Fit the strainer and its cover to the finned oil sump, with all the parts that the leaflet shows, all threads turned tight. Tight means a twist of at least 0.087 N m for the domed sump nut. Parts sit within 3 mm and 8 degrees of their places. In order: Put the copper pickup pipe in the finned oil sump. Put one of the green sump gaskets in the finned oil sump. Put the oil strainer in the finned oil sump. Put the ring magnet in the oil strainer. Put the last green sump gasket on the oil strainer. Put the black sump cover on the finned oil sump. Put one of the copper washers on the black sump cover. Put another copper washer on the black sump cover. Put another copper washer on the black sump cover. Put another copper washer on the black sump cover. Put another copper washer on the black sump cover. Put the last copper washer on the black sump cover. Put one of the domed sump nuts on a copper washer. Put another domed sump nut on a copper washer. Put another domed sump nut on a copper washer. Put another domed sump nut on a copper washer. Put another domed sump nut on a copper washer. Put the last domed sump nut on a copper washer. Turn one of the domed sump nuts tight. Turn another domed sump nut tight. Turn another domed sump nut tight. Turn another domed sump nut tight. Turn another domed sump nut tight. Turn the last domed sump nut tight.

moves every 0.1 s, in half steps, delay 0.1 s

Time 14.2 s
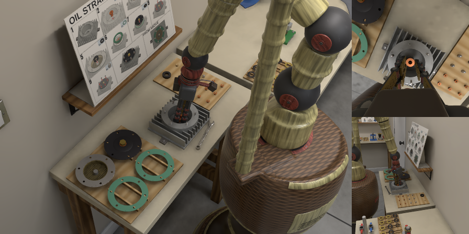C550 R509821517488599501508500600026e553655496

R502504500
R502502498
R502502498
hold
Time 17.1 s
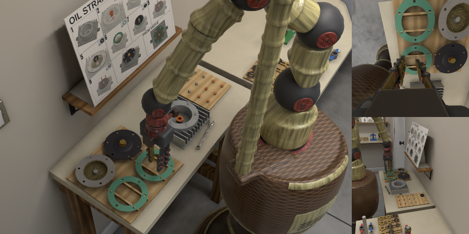C550 R488813460500600501420500560031e542653469

R465508396
R470510406
R476512423
R484512446
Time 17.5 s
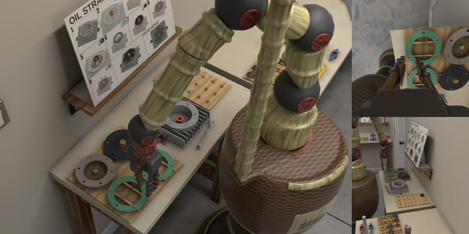C550 R481816440501600501420500560031e536657458

R493508473
hold
R502498498
R502498498
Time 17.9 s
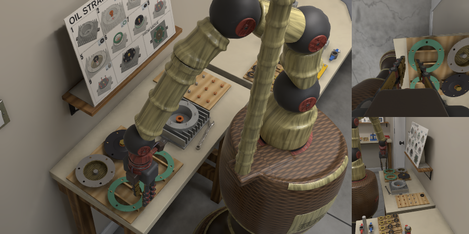C550 R479817435500600500420500559031e533660454

hold
hold
hold
hold
hold
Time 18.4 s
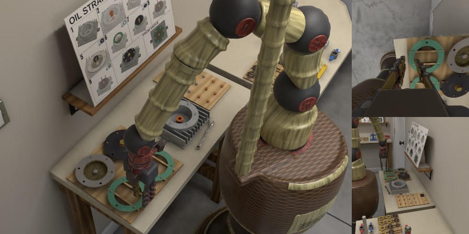C550 R479818434500600500420500560031e533660454

R504498500
hold
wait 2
R498512500
R494526501500498502500
